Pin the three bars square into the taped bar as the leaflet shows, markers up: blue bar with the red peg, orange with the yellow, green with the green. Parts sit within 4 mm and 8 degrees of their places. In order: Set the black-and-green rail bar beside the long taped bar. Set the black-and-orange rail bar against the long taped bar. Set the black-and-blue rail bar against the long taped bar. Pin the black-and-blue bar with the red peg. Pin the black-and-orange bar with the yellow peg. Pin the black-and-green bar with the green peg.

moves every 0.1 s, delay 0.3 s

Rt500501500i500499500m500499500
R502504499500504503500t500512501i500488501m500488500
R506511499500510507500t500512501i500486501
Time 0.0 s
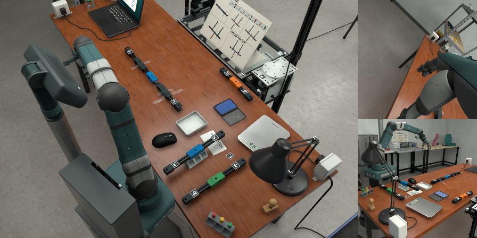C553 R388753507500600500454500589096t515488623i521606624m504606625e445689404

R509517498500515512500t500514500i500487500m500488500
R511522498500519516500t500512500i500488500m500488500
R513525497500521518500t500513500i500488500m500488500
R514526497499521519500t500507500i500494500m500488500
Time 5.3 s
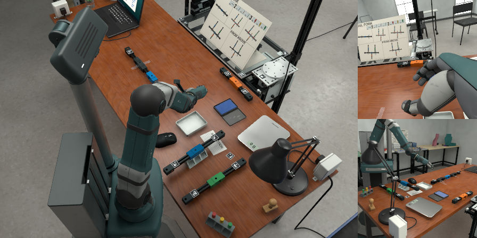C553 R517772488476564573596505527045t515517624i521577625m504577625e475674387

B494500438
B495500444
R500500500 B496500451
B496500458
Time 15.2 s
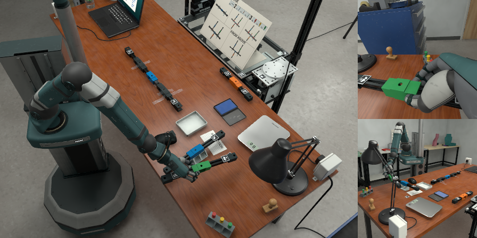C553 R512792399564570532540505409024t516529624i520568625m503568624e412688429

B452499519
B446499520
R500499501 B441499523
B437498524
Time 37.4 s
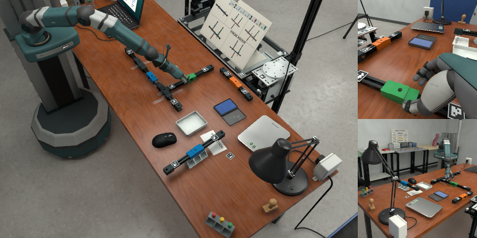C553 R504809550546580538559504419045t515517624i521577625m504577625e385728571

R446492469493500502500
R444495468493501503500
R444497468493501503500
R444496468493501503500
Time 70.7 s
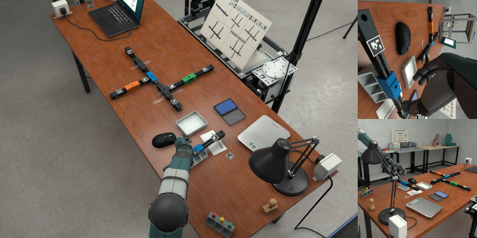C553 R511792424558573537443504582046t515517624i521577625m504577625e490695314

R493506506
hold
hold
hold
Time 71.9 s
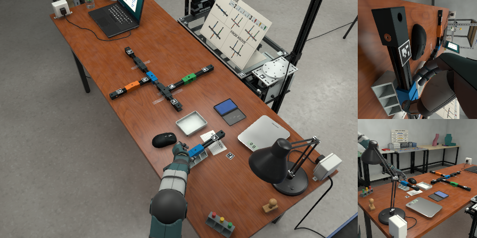C553 R509808426559570540439505579043t515518624i521576625m504576625e489704321

Rt500497500i500501500m500500501
hold
Rm500499500
Rt500505501i500495501m500494500
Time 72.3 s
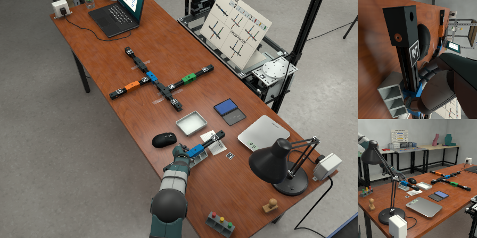C553 R509810426559570540439505579035t515523624i521572625m504574625e490706322

R500499500499501501500t500511501i500489501m500488500
Ri500492500
Rt500507498i500494498m500497499
Rt502519494i499488496m500495497
Rt503530488i499482493m500492495
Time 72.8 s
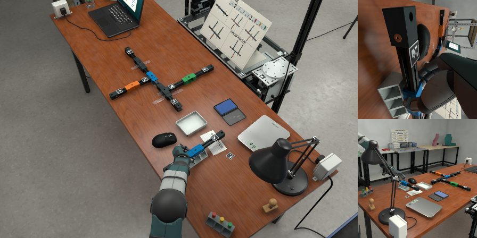C553 R509810426558571540440505580029t515525625i521569626m504568626e490706322

Rt503531488i499481493m500491496
Rt503532488i499478492m500488496
R499497500t503531488
R499484500
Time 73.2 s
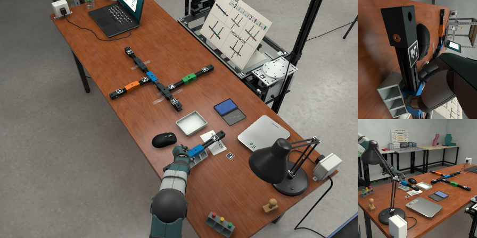C553 R509810426558571539440505580025t516527624i521567626m504567625e490706322

R500470499
R500463495
R499464489
R496474471
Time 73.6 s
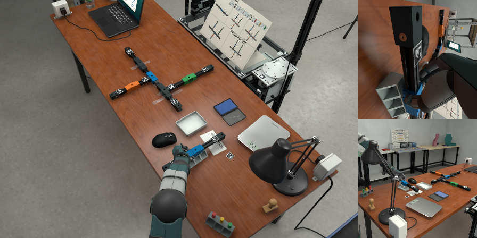C553 R509808426558571539440505580024t516527624i521567625m504566626e489705321

R493484452500500500500
R491492440
R491497435
R492499434
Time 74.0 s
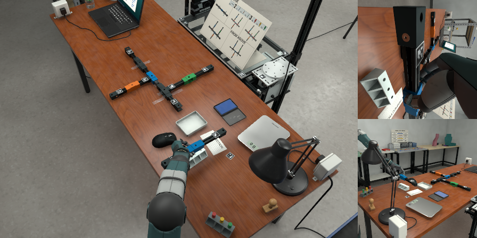C553 R508794420558571539440505580024t516527624i521567625m504566626e488693313

R492499436499500500500
R494500447
R496500461t502531488m501488495
R499500479
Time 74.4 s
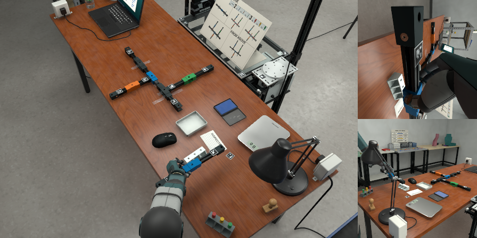C553 R503792393558571540439505579024t516527624i521567625m504566626e486680298

R500500492500500499500
hold
hold
hold
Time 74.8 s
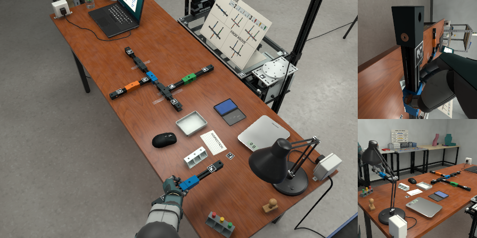C553 R500791376557572540439505579024t516527624i521567625m504566626e485675288

hold
R501500500
R502500500
hold
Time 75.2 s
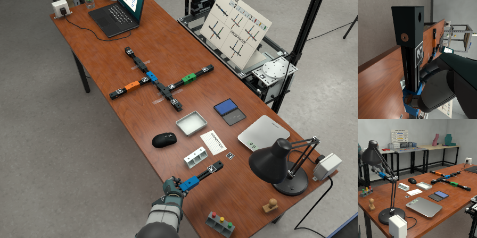C553 R500792376558571540439505579024t516527624i521567625m504566626e485675288

hold
hold
B501500499
Rt501531488 B505500497
B512500493
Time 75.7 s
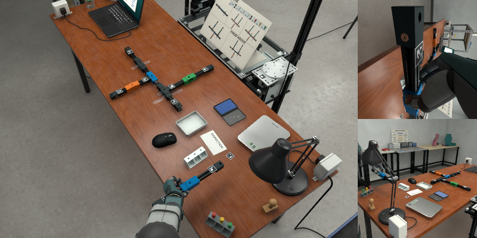C553 R501792376558571540439505579024t516527624i521567625m504566626e485675289

B519500489
B525500486
B530500483
R500499500 B536499480
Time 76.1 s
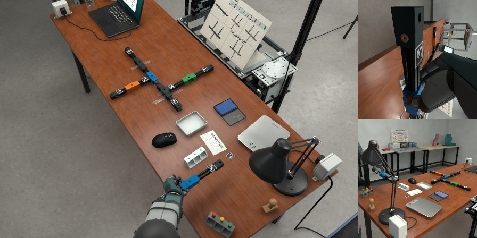C553 R501792378558571539440505580024t515527624i521567625m504566626e484675290

B541499476
R501500500 B547499474
B551499472
B556498469
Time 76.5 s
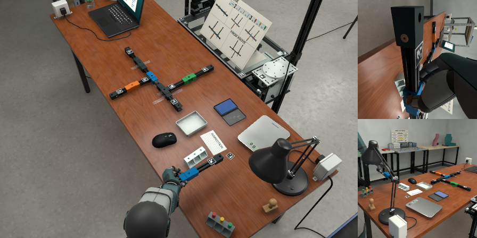C553 R500792388560571536445505583024t515527624i521567625m504566626e479675300

B560498466
B564498465
B567498464
B570497461
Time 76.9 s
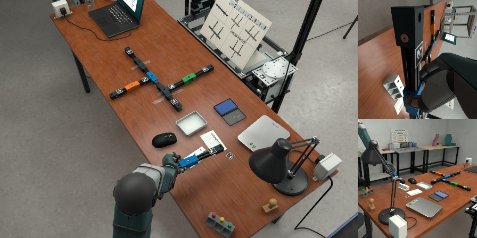C553 R500792405563571530452505588024t515527624i521567625m504566626e471675318

B571497460
B573497460
B574497460
B575497459
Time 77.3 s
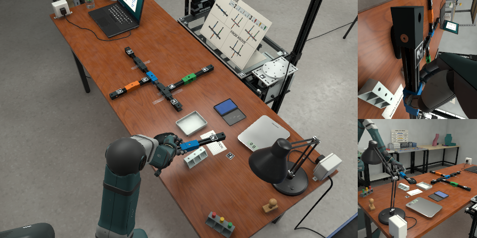C553 R501792426566571523463505593024t515527624i521566625m504566626e463675343

B575497459
B575497459
B573497460
B571497461
